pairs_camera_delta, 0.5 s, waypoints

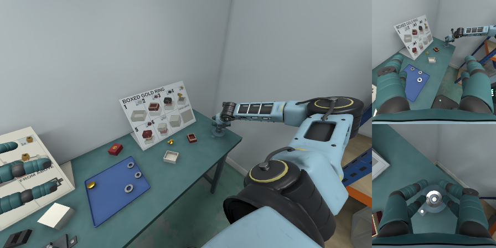R 214 -7 782, 6 23 97, 100 5 -7, 18, tips 19 -19 130, 19 16 129, -19 24 131, -19 -24 131. L -255 66 193, 42 -20 88, 91 11 -41, 112, tips 19 66 131, 19 -66 131, -19 -66 131, -19 66 131. Base. Camera 563, 0 -78 -63

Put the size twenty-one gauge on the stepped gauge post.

R: position x=-1 y=+7 z=+5 grip=+24 thumb thumb_x=+0 thumb_y=-10 thumb_z=+1 index index_x=+0 index_y=+13 index_z=+1 middle middle_x=+0 middle_y=+5 middle_z=+0 ring ring_x=+0 ring_y=-5 ring_z=+0 | L: position x=+0 y=+0 z=+0 rotation rx=+0.1 ry=+0.0 rz=+0.0
